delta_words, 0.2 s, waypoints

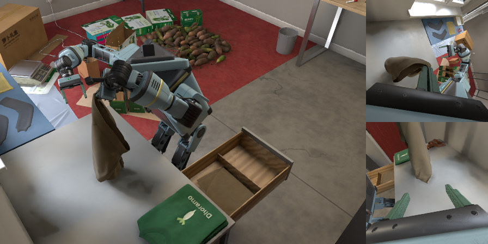R -544 1088 1358, 39 56 -73, -88 0 -48, 90. L -313 794 1022, -53 74 41, 0 -48 88, 3. Base. Camera 1558, 1 68 74, 100 -2 0

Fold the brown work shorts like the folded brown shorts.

R away 1 tipleft 1 L left 2 up 9 near 2 tipaway 4 ccw 6 tipright 2 close 3 B499500500
